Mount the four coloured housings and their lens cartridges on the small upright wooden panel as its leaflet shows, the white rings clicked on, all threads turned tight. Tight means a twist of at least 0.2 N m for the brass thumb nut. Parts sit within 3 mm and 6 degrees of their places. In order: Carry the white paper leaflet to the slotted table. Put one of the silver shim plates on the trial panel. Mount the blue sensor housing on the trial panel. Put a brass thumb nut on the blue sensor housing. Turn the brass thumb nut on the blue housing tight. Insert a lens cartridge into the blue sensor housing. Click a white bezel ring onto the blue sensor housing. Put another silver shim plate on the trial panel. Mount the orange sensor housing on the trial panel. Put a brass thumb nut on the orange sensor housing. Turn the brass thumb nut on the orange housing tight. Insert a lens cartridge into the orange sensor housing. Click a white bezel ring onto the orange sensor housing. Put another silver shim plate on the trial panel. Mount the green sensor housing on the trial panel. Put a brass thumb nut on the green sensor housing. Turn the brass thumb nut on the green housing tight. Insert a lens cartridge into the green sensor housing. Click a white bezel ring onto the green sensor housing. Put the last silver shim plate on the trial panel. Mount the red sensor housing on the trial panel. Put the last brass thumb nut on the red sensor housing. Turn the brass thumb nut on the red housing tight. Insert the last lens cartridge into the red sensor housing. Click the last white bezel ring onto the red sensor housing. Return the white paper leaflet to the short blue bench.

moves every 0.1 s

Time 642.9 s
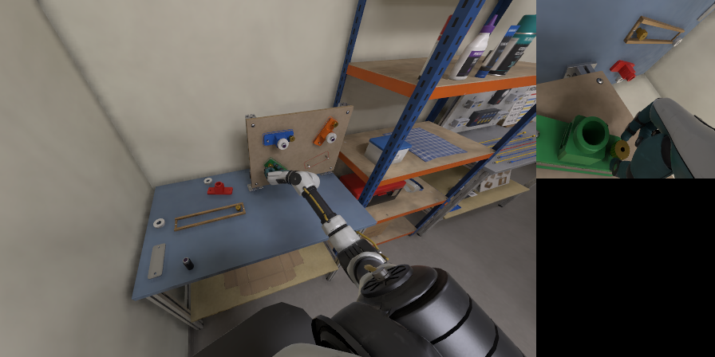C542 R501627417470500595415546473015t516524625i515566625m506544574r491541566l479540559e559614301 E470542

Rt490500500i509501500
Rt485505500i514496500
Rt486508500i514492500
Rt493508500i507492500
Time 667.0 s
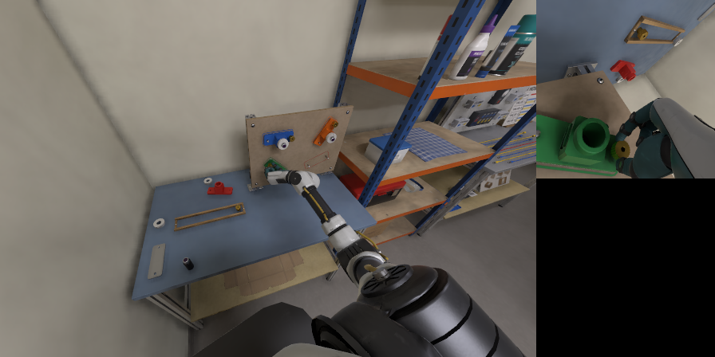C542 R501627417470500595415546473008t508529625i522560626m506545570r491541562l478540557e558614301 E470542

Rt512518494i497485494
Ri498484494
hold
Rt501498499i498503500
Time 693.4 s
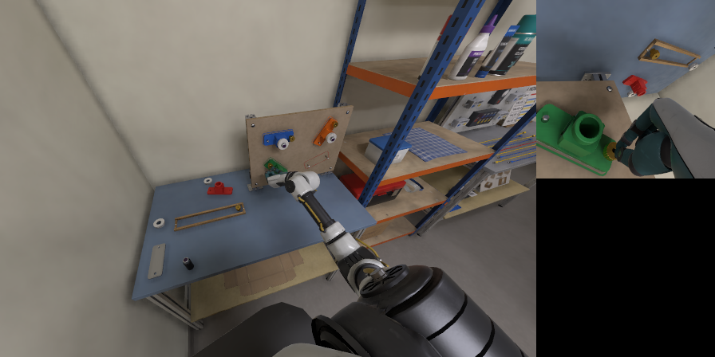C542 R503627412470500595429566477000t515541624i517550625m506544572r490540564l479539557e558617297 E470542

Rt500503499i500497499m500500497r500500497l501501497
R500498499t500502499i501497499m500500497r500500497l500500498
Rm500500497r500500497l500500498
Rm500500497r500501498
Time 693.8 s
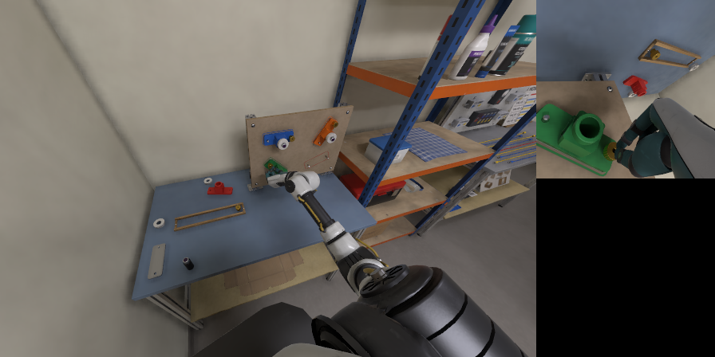C542 R503627412470500595429567477000t515540624i517551625m506544568r490540560l479540555e558617297 E470542

Rm500500499
Rr500501500
R500499500
hold
Rl500500501
Rt501503499
Ri501497499m500500501
hold
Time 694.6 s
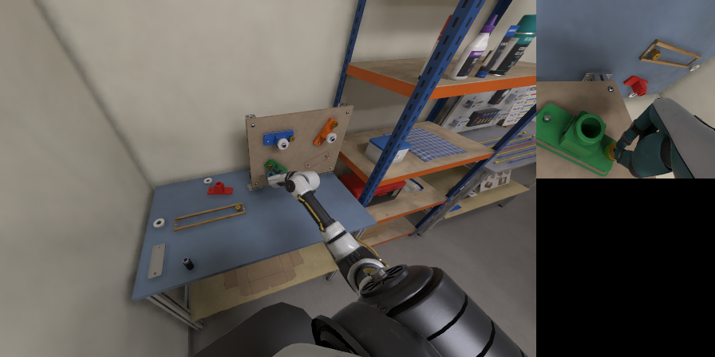C542 R503627413470500595429567478000t515539624i518551625m506544568r490541560l479540555e558617297 E470542

R499499499501500498500t500502498i500498499
R499499499503500492500t499496500i499505501m500500502r500500502l500500501
R499498498504500487500t500487500i498516501m500500504r500498503l501499503
R499497498505500484500t500483501i498522501m500500505r500498504
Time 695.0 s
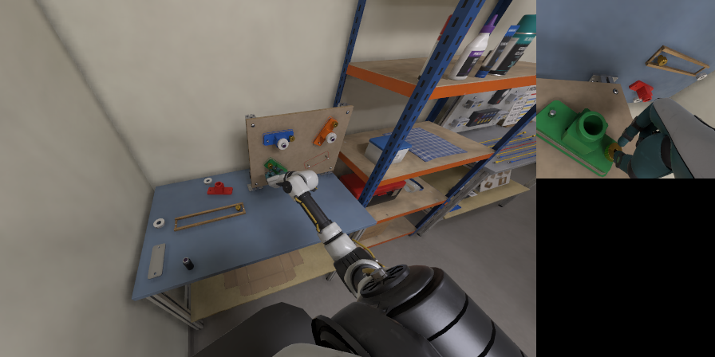C542 R503627413470500595437575480005t515532624i516561626m506544571r490540563l479539557e556617297 E470542

R499498499505500483500i498516499m500500504r500499503l500499503
R499498499506501483500t500493500
R499498499505501485500r500501501
Rr500501501
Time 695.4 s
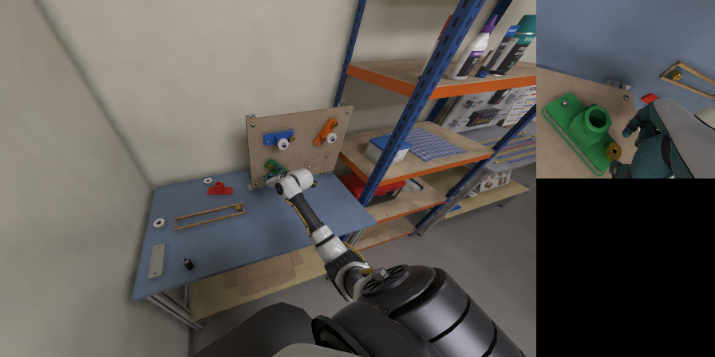C542 R503627413470500595454588486021t515522624i515572625m506544574r490540565l478539559e550620296 E470542

R500498499501500496500
hold
R499498499t500501500
hold
hold
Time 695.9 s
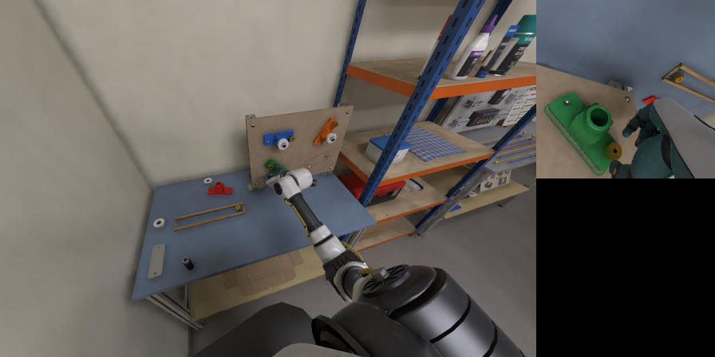C542 R503627413470500595456589486021t515522624i515573625m506544574r490540566l478539559e549620296 E470542

hold
R500498499500500501500
R499498500
R497498506
R495498513
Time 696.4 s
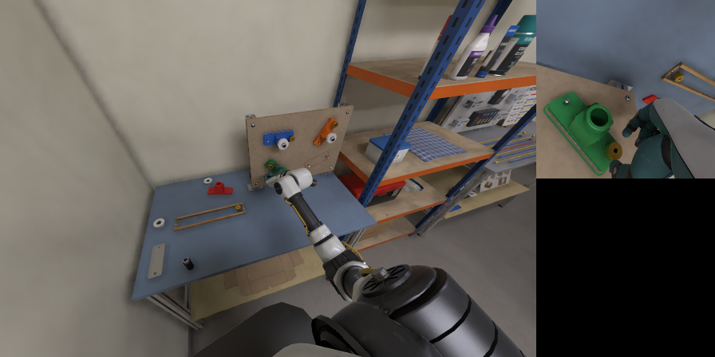C542 R503627414470500595455588486020t515523624i515573625m506544574r490540566l478539559e548619297 E470542

R494498514
R495498511
R497498505
hold
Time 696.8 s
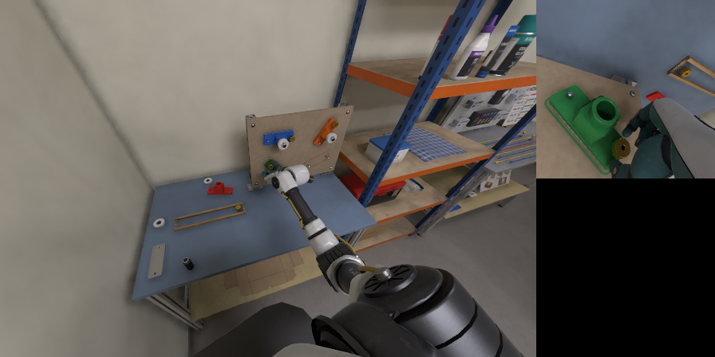C542 R501627418470500595455588486020t515523624i515573625m506544574r490540566l478539559e545618300 E470542

hold
hold
hold
hold
Rt500504500i500497500
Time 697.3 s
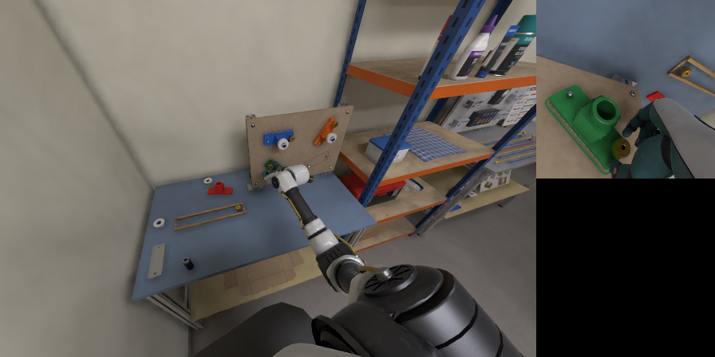C542 R501627418470500595455588486020t515523624i515573625m506544574r490540566l478539559e545618300 E470542

R500498499
Rt500504500i500497500
Rt500503500i500497500
Rt500503500i500497500
Rt500503500i500497500
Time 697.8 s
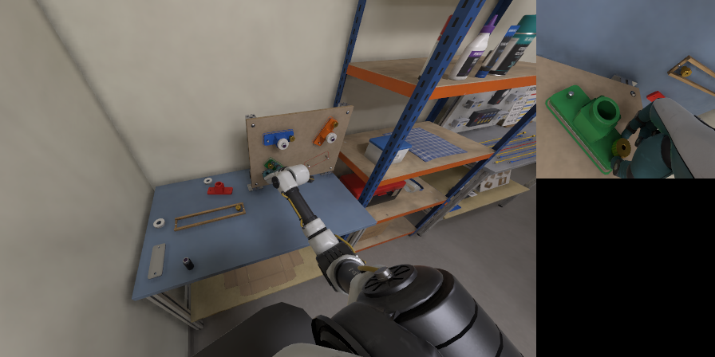C542 R501627419470500595455588486013t515527624i515568625m506544574r490540566l478539559e545618301 E470542

Rt500498500i500496500
Rt500498500
Ri500496500
Ri499500500
Rt501514497i502487496m500500499r500500499l500501499
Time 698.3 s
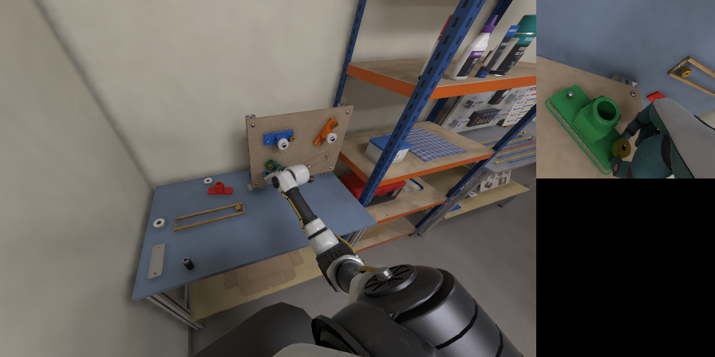C542 R501627418470500595455588486013t515526624i515565626m506544574r490540566l478539559e545618300 E470542

Rt503528490i505474489m500500497r500500497l501501498
Rt504536484i507466482l501501497
Rt504534485i504466483m500500497r500500497
Rm500500497r500500497l500500498
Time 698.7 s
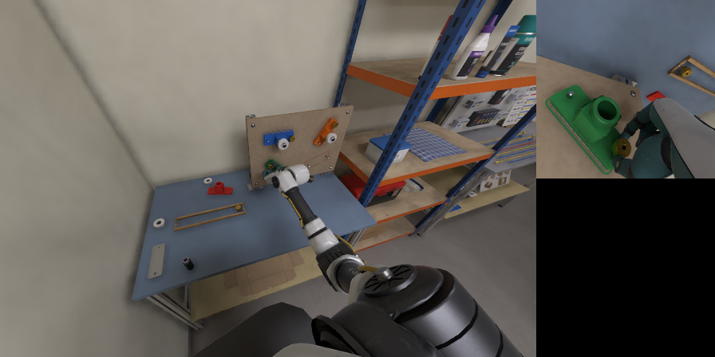C542 R501627419470500595455588486008t514530624i517562625m506544570r490540562l479540556e545618301 E470542

Rm500500497l500500498
Rt506533485m500500497r500500497l500500498
hold
Rm500500497r499501497l500501498
hold
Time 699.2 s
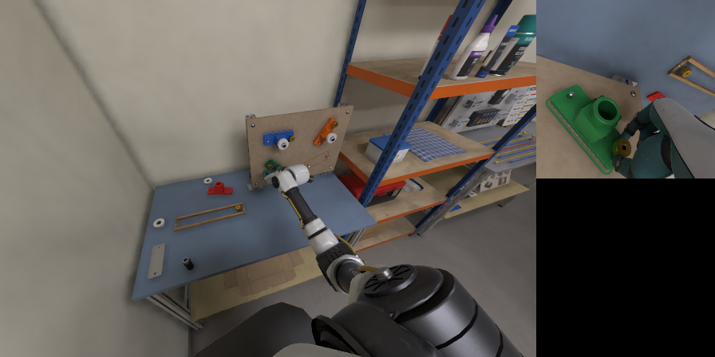C542 R501627419470500595455588486008t514530624i517563625m507544567r490541559l479540553e545618300 E470542

R499498498500500502500t506533485m500500497l500501498
R499498498499500504500t507533485m500501498r500501498l500501498
R499498498499500505500
R499498498499500505500
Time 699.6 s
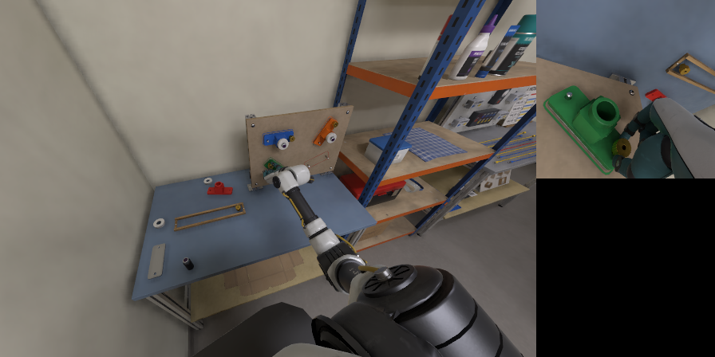C542 R501627419470500595452586485008t514530624i517562625m507545564r490542556l478542551e546618300 E470542

R500498498499500505500
R499498498498500506500
R499498498498500506500
R499498498499500505500t509534485i505468484m500500499r500501500
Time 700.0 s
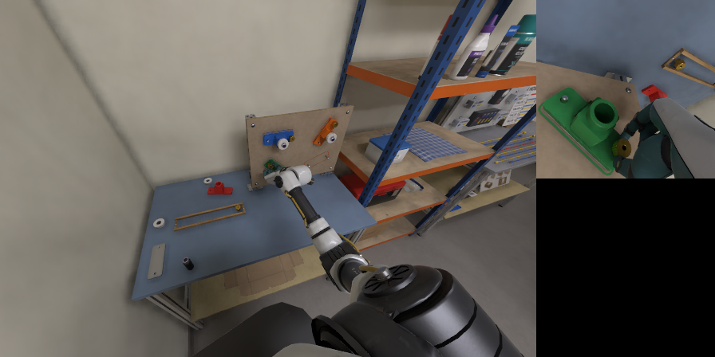C542 R501627418471500596446582483009t513530624i517562625m507545564r490542556l478542551e547617301 E470542

R499497498499500505500
R499497498499500505500
R499497498498500505500t510535484
R499497498499500505500
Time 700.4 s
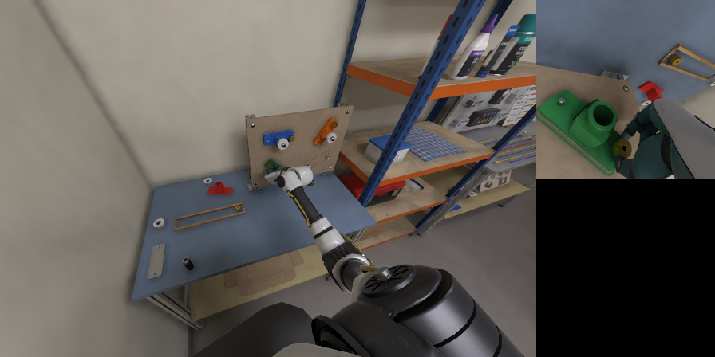C542 R501627418471500596441579482008t512530624i516562625m507545563r490543556l478542551e549617300 E470542

R499497498499500505500
Rt512535484
R499497498499499503500
hold
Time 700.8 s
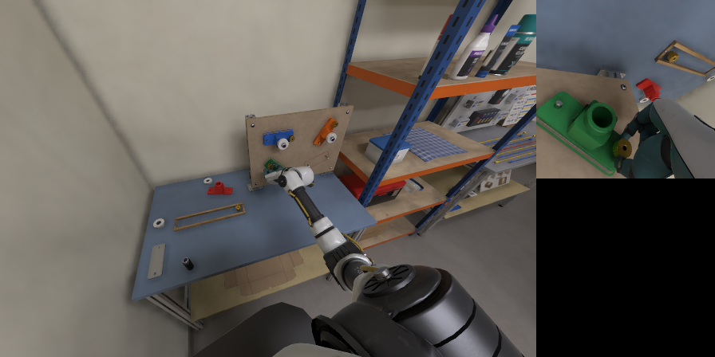C542 R501627418471500596438576481008t511530624i516562625m507545563r490543556l478542551e550617301 E470542

R499497498500500502500t514535484
R499497498500500502500
R498497498500500502500
hold
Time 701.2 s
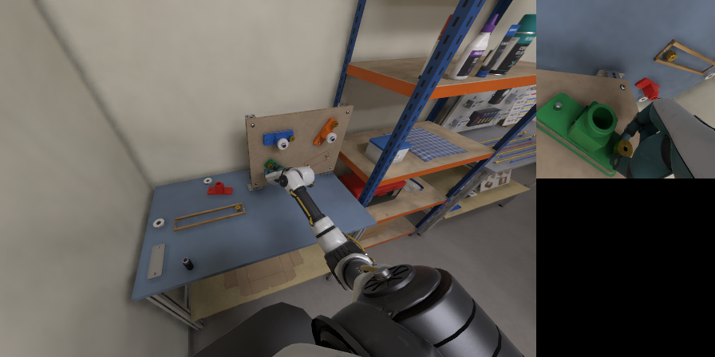C542 R501627418470500596437575480008t518530624i516562625m507545563r490543556l478542551e550616301 E470542

hold
R498494498500500503500t498530486i507468484
R501489498501500504500t493509497i506473486
R502489498501500504500
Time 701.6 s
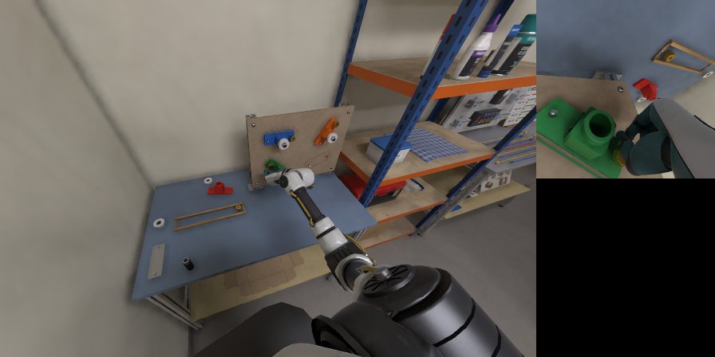C542 R501629417471501596435573479000t527556614i517553622m507545562r490543556l478542551e551617299 E470542

R501489499501500504500t493508496i506472485
Rt493510494i506470483
hold
R500497498500500500500
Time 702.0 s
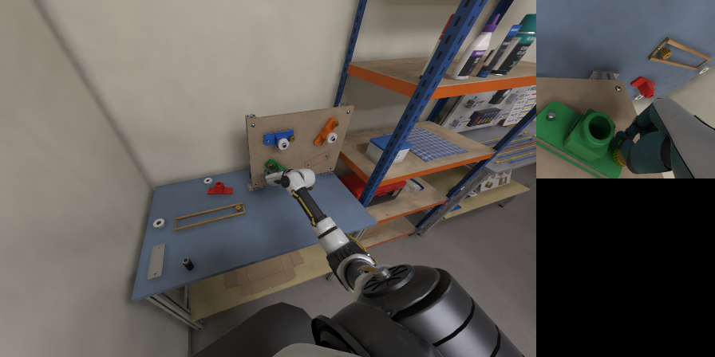C542 R501629417470501596432570478000t526556615i517553624m507545562r490543556l478542551e552616300 E470542

R500497498t494511494i507470482
Rt494511493i506471483
Ri505472484
Rt494511492
Rt494510492i504474485m500501500r500501499
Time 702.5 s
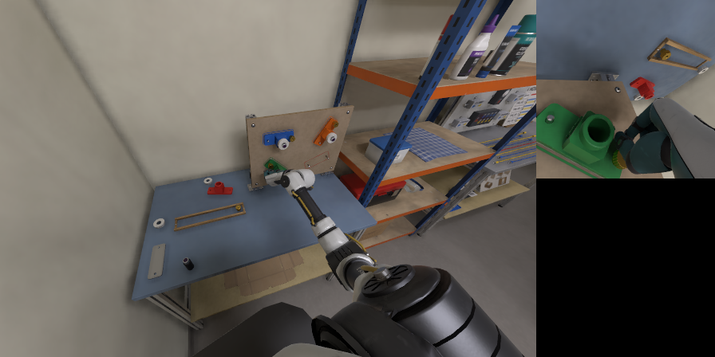C542 R501630418470502595432570477000t527555616i517551623m507545562r490543556l478542551e552616300 E470542

R501495498t493504497i502480491m500501498r500501498l500501498
R502495496t490484507i497508504m500499512r500497510l501497509
R503495493t490484506i496509503
R503496491
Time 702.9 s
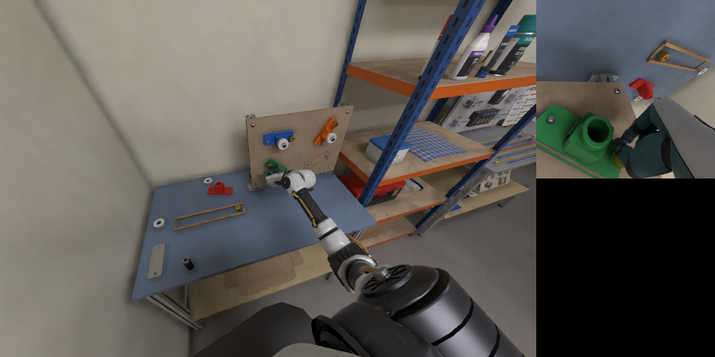C542 R501630416470502595432570477000t523546619i516557627m507543573r490540565l479539559e553617300 E470542

R502496489t493489503i498502500
R503496486t494489503
R503499487t498490502i499501500
R502499492t500506497i503480493m500500499r500500499l500501499
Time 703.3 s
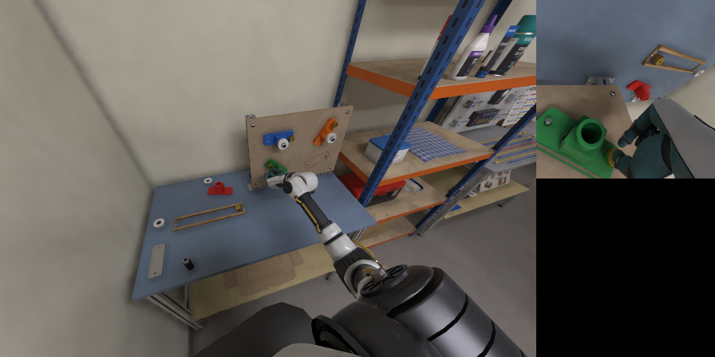C542 R502629412470501596432570478001t517534622i516555626m507544574r490540566l479539560e556618297 E470542

Rt502522491i505468486m500500497r500500497l500500497
Rt503532485i507465479l501500497
Rt498497502i498507502m500500501r500500502l500500501
Ri498508502
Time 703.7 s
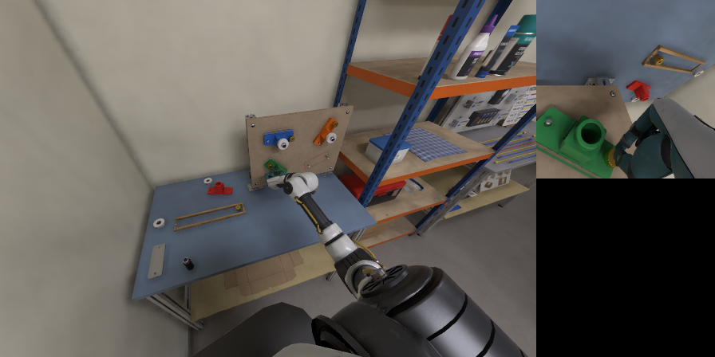C542 R503629412470501596432570478000t517537622i517548625m507544573r490540565l479539558e556618296 E470542

Rt499497501
R499498499502500496500t499490501i497519502
R500496499504500489500t500487501i498521501
R500495499506500482500i499516500
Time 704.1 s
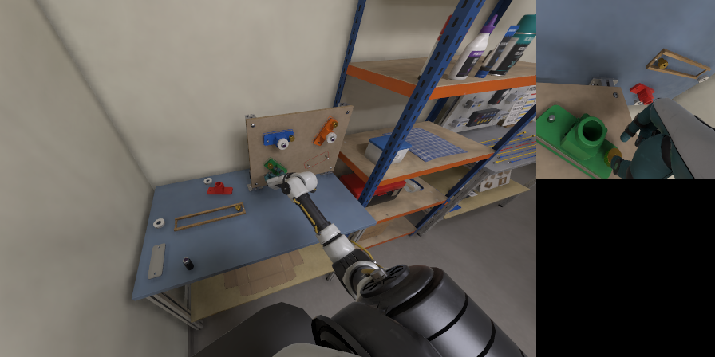C542 R503628412470501596439576480016t516525624i515568627m507544574r490540566l478539559e555618296 E470542

R500494499507500480500t500494500
R499494499507500480500
R499494499507500480500
R499495499506500483500t500500501
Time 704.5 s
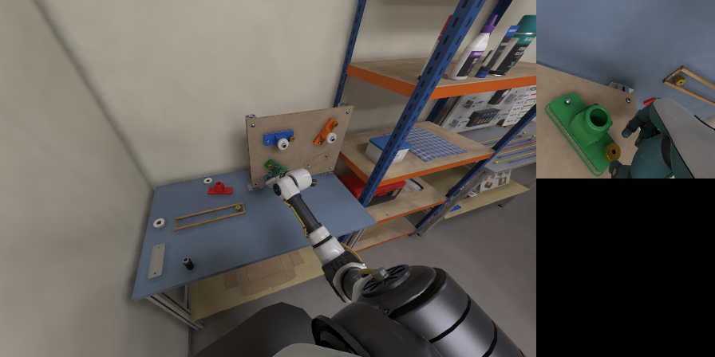C542 R503627412470500595462592488021t516522623i515572626m507544574r490540566l478539559e548620296 E470542

hold
hold
R500498499
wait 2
Rt500501500
R499497500
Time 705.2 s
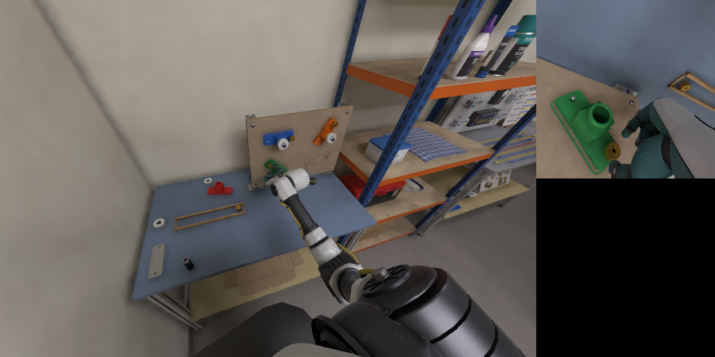C542 R503627412470500595466593489021t516522624i515572626m507544574r490540566l478539559e546621295 E470542

R497497507
R495498514t499500500
R494498516
R495499512
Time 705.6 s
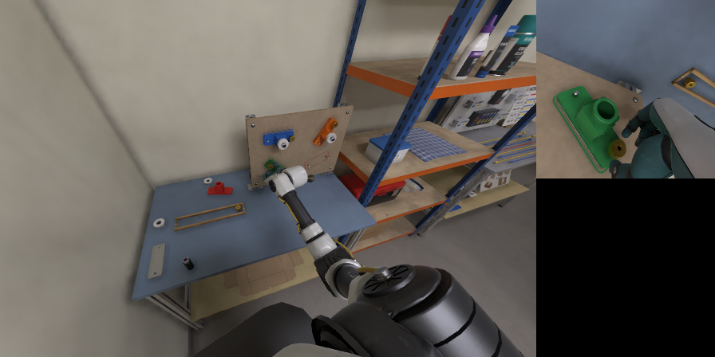C542 R501626417470500595466593489020t515523624i515572626m507544574r490540566l478539559e543619299 E470542

R497498506
hold
hold
hold
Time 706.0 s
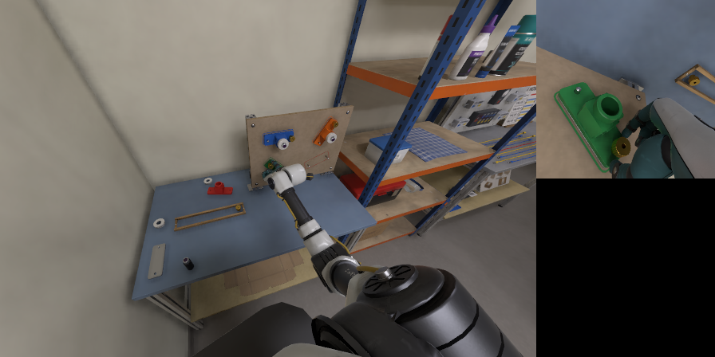C542 R501626419470500595466593489020t515523624i515572626m507544574r490540566l478539559e541619300 E470542

hold
hold
Rt500505500i500493500
hold
Rt500505500i500492500
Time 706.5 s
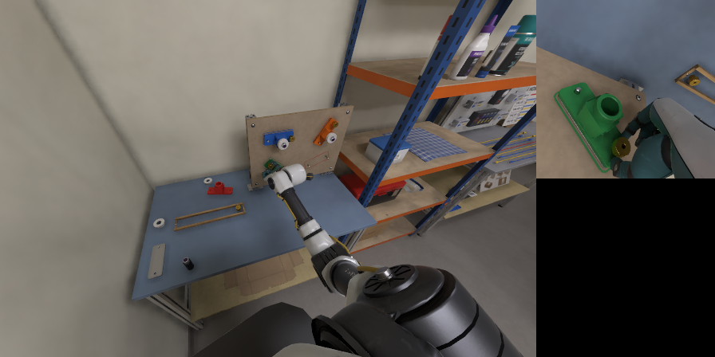C542 R501626419470500595466593489013t515527624i515566626m507544574r490540566l478539559e541619300 E470542

Rt500505500i500492500
Rt500504500i500497500
Rt500501500i501495499
Rt501514496i503481494m500500499r500500498l500500499
Rt503527489i506468486m500500497r500500497l501500497
Rt504537483i508460479r500500497
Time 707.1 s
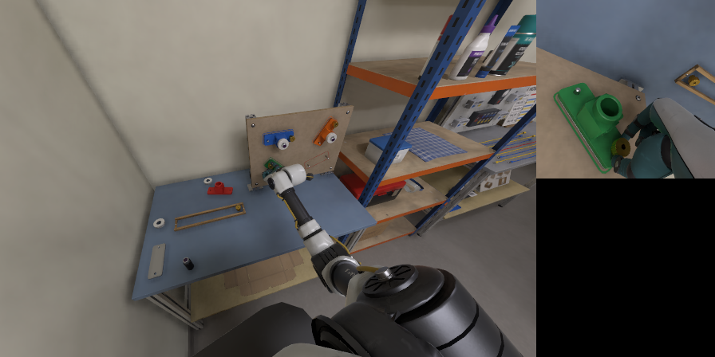C542 R501627418470500595466593489008t515530624i515563626m507544572r490540564l479539558e541619300 E470542

Rt504536483m500500497r500500497l501501497
Rm500500497r500500497
Rm500500497r500500497l500500498
Ri508461479m500500497r500500497l500500498
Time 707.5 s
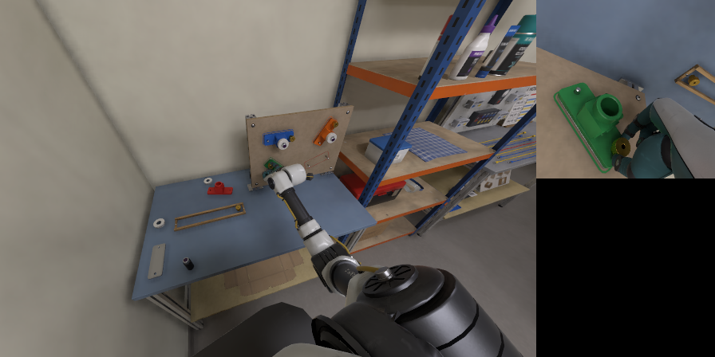C542 R501627418470500595466593489008t515531624i515563626m507544569r490540561l479540555e541619300 E470542

hold
Rm500500497r500501497l500501498
R500498498
R500498496m500500497l500501498
R501498494m500500497r499501499
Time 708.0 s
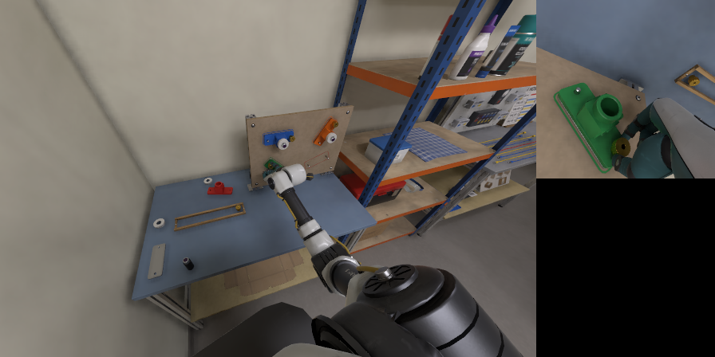C542 R501627418470500595466593489008t515530624i515563626m507544565r490541557l479541552e542619300 E470542

R502498491
R503498487
R505498482m500501499r500501499l500501499
R506498479
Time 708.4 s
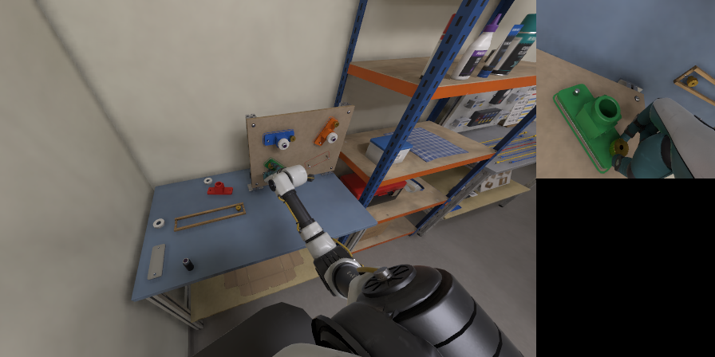C542 R502627415470500595466593489008t515530624i515563626m507545563r490542557l478542551e544620296 E470542

R505498482
Rt504523488i506473484r500501500
Rt505523488
Rt501495504i499504503m499498512r500498510l501497509
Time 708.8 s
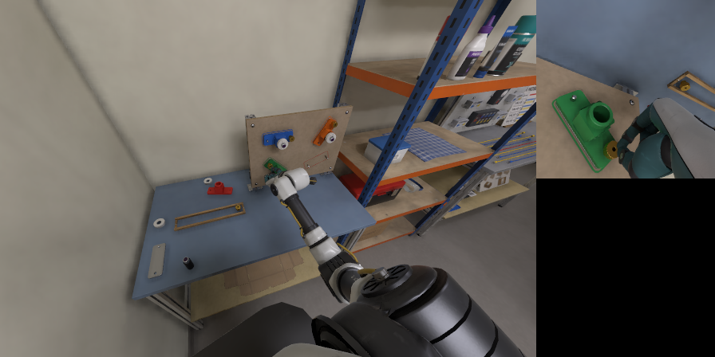C542 R503626413470500595466593490000t513542620i517549623m507545562r490543556l478542551e546621296 E470542

Rt501496504i499503503
Rt501499503i499501502
Rt501503501i500498500
Rt501505500i501496499
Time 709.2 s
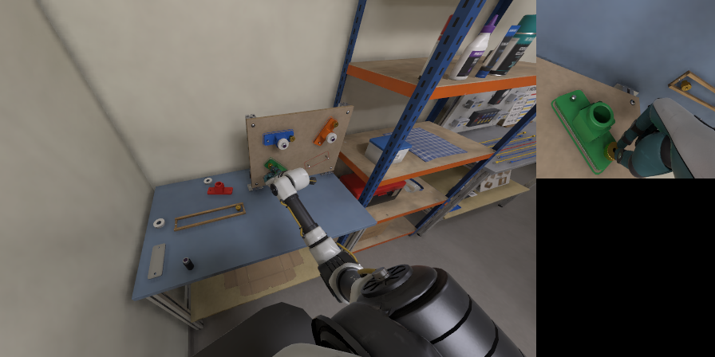C542 R503627413470500595466593489000t514539624i516552626m506543574r490540566l479539559e546621295 E470542

Rt502517493i503481492m500500498r500500498l500500499
Rt502518493m500500497r500500497l501500497
Rt501508497i500491497m500500497r500500497
Rt501502499i499496499m500500497r500500497l501501497
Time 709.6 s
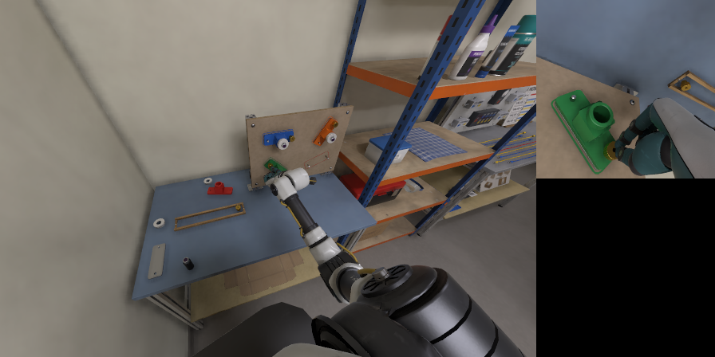C542 R503627413470500595466593489000t514542624i519551626m506543571r490540563l479539557e546621295 E470542

Rt501502499m500500497r500500497l500500498
Ri501496499m500500497l500500498
Rt501504499i500499500r500501499l500500499
Ri500499499m501500500r500501500l500501500
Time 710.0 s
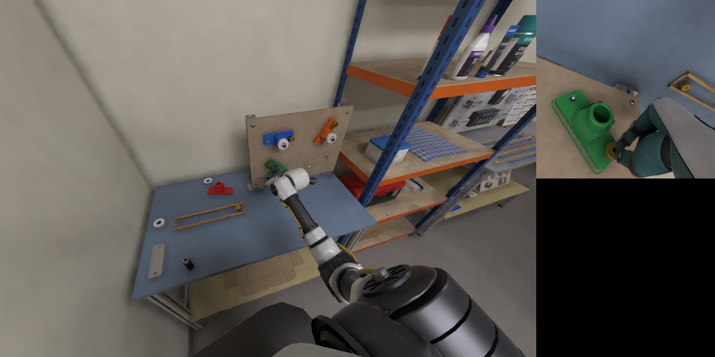C542 R503627413470500595466593489000t514539624i518550625m506543568r490541560l479540555e546621296 E470542

Ri500498499m500500501
R500497498498500506500t501500499i500502500m500500502r500500502l500500502
R500498498496500512500t500491500i498515502m500500504l500499503
R500498499495500516500t500484499i498522501m500500505r500499505l500498503
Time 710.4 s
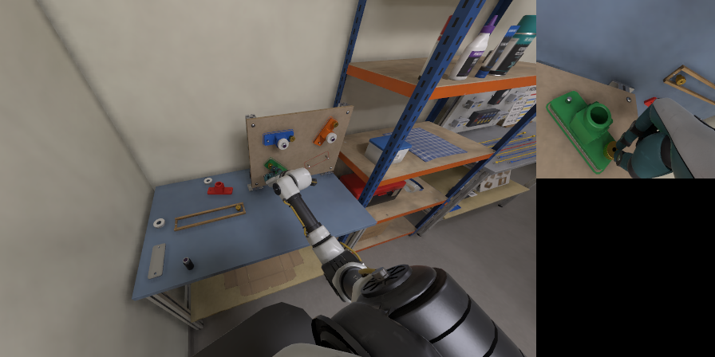C542 R503626412470500595457589486000t514534624i517555627m506543571r490541563l479539557e548620296 E470542

R500499499495500516500t500485500m500500504r500499503l500499503
R500498499496500512500i498513498r500500502
Ri499505499r500500501
hold
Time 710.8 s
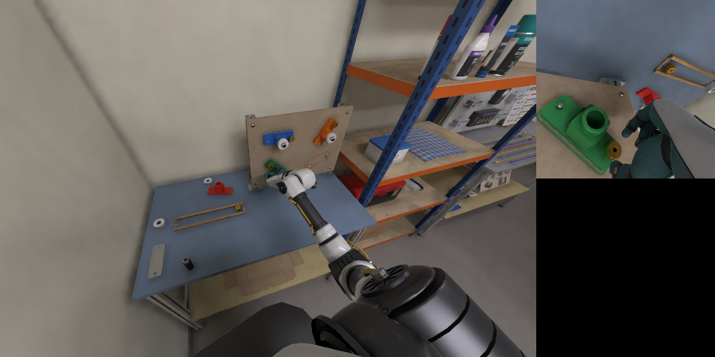C542 R503626413471500596445582483020t514522624i515572626m506543574r490540565l478539559e552619296 E470542

hold
hold
Rt501501500
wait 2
R500499499
R499500501501500500500
R497500507
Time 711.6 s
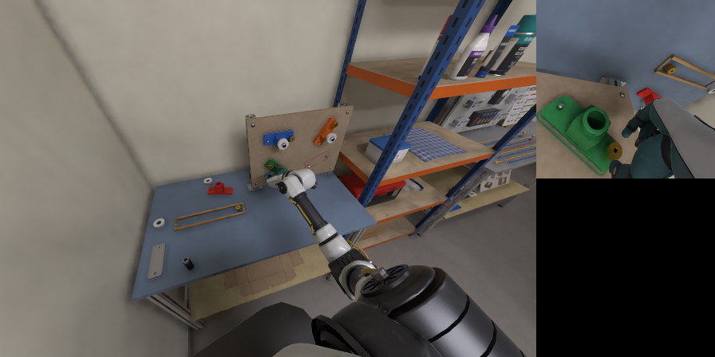C542 R503627413470500596445582483020t515522624i515572626m506543574r490540566l478539559e553619296 E470542

R494498513
R494498514
R495498511
hold
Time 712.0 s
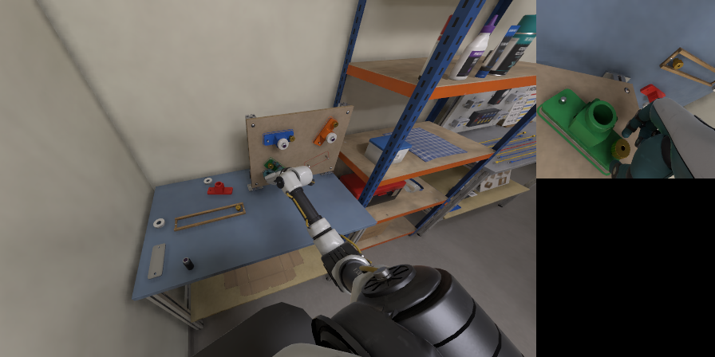C542 R501627418470500595445582483020t515522624i515572626m506543574r490540566l478539559e548617300 E470542

R499498501
hold
hold
hold
R499497499
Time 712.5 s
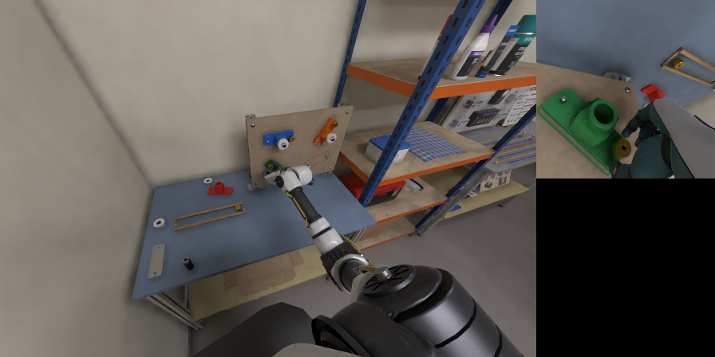C542 R501627419470500595445582483020t515522624i515572626m506543574r490540566l478539559e548617301 E470542

hold
hold
R499498498
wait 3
Rt500504500i500495500
hold
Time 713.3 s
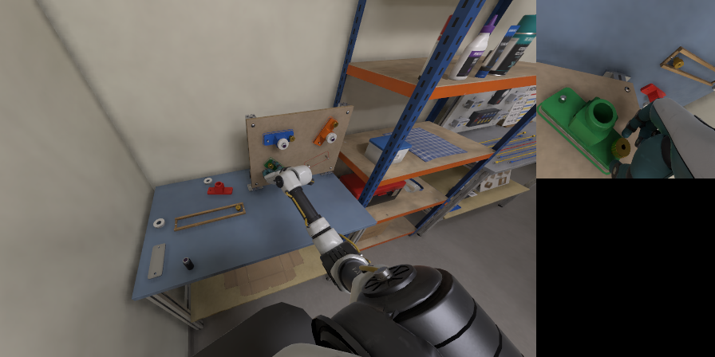C542 R501627418470500595445582483019t515523624i515571626m506543574r490540566l478539559e548617301 E470542

Rt500504500i500495500
Rt500504500i500495500
Ri500495500
Rt499501500i500494500
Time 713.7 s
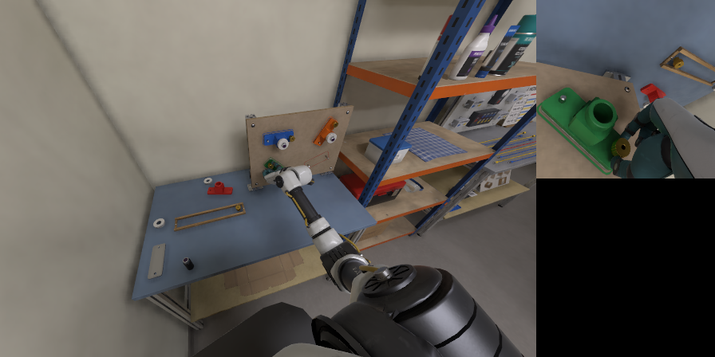C542 R501627418470500595445582483012t515527624i515565626m506543574r490540566l478539559e548617301 E470542

Rt500506499i501492498
Rt502521494i504479492m500500497r500501498l501501498
Rt504534486i506468484r500500497
Rt504536483i506465481m500500497r500500497l501501497
Rt504537483i506464481m500500497r500500497
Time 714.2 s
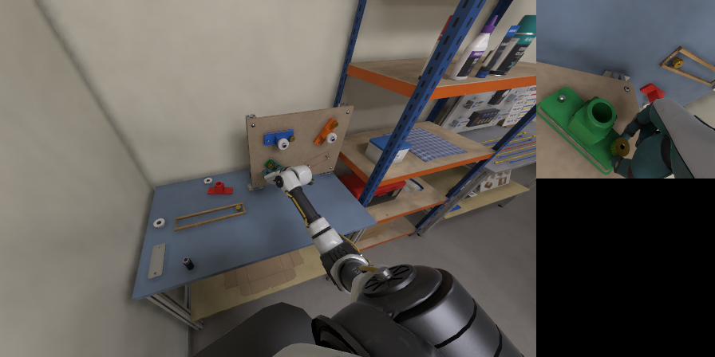C542 R501627418470500595445582483008t515530624i516562625m506543571r490540564l479540558e548617301 E470542

Rt505536484m500500497r500500497l500500498
Rm500500497r500500497l500500498
Rm500500497r500500497l500500498
hold
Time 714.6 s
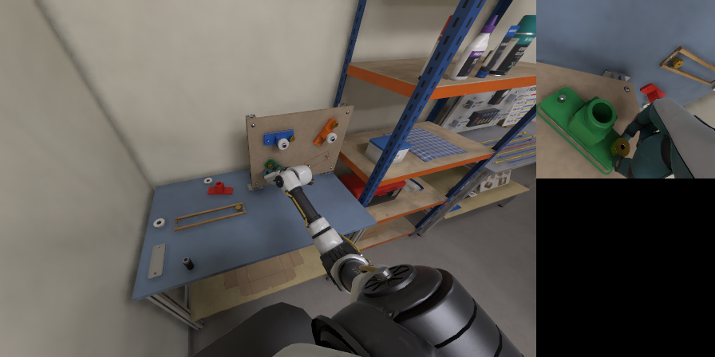C542 R501627418470500595445582483008t515530624i515562625m507544567r491540559l479540554e548617301 E470542

Rt505536483m500500497r500501497l500501498
R501498499500500501500
R501498499499500503500
R501498499499500504500m500501498r499501499l500501498
